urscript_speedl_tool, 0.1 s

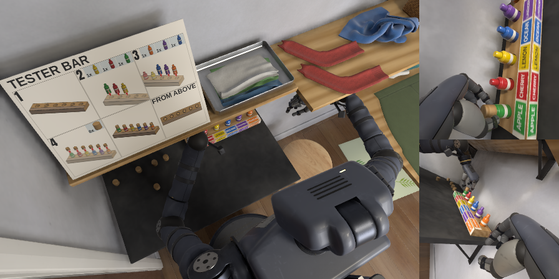R 357 1012 613, -51 85 -9, -86 -50 13, 10, tips 15 29 124, 15 65 125, 6 43 74, -10 40 66, -21 39 60. L -73 1014 509, -39 91 13, -32 0 -95, 8, tips 15 -31 124, 15 -62 125, 7 -45 63, -10 -43 56, -22 -42 51. Base. Camera 1085, 0 90 43, 100 0 0

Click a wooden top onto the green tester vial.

speedl(in_tool([0.000, 0.000, 0.000, 0.00, 0.00, 0.00]), a=5) # right
rq_move(228) # right
set_thumb([0.000, 0.000, 0.000]) # right
set_index([0.000, 0.000, 0.000]) # right
set_middle([0.000, 0.000, 0.000]) # right
set_ring([0.000, 0.000, 0.000]) # right
set_little([0.000, 0.000, 0.000]) # right
speedl(in_tool([-0.002, 0.002, -0.021, 0.00, 0.00, 0.00]), a=5) # left
rq_move(255) # left
set_thumb([0.003, 0.011, 0.000]) # left
set_index([0.000, 0.000, 0.000]) # left
set_middle([0.000, 0.000, 0.000]) # left
set_ring([0.000, 0.000, 0.000]) # left
set_little([0.000, 0.000, 0.000]) # left
set_base([0.000, 0.000, 0.00])
